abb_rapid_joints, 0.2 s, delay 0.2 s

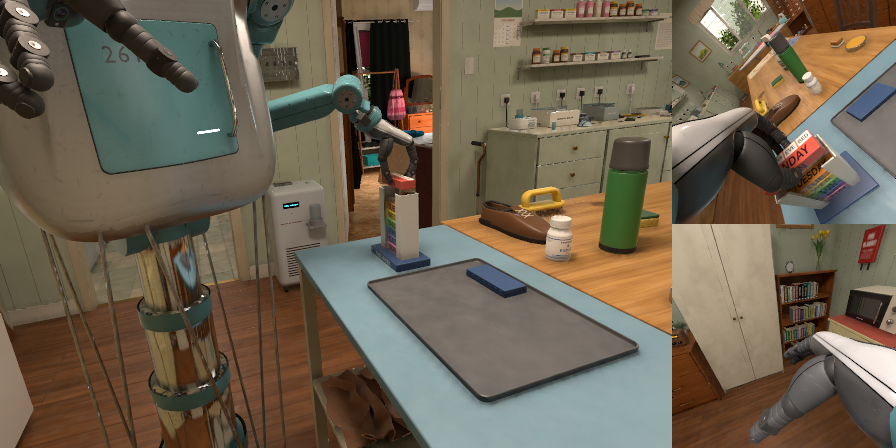R joints 102 32 -108 142 -136 112 7, 412 -147 431, 64 29 -71, 42 -91 0, 96, tips 15 -12 123, 21 106 124, 4 106 125. L joints -44 -2 55 136 17 -68 30, 93 526 209, 1 2 -100, -42 -91 -2, 31, tips 15 -24 124, 21 -70 125, 4 -71 125. Torso joints 509. Base. Camera 720 -245 416, -71 64 -30, 68 73 -7
T_ROB_R: MoveAbsJ [102.0,32.0,-107.9,141.9,-135.6,112.4,6.7], vmax, fine, tool0;
T_ROB_R: g_MoveTo 96.0;
T_ROB_R: Set_thumb [15.0,-12.0,123.1];
T_ROB_R: Set_index [21.2,105.6,124.3];
T_ROB_R: Set_middle [4.0,106.3,125.3];
T_ROB_L: MoveAbsJ [-44.3,-2.3,55.0,136.4,17.4,-68.2,29.7], vmax, fine, tool0;
T_ROB_L: g_MoveTo 31.0;
T_ROB_L: Set_thumb [15.3,-24.5,124.1];
T_ROB_L: Set_index [20.8,-70.3,125.2];
T_ROB_L: Set_middle [3.8,-70.8,125.4];
Set_torso [509.1];
Set_base [0.0,0.0,0.0];

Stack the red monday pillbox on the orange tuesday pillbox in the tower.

T_ROB_L: MoveAbsJ [-46.0,-1.2,52.2,134.5,15.6,-65.4,31.9], vmax, fine, tool0;
T_ROB_L: g_MoveTo 16.5;
T_ROB_L: Set_thumb [16.3,-38.6,120.8];
T_ROB_L: Set_index [20.4,-60.0,123.0];
T_ROB_L: Set_middle [4.0,-65.7,124.1];
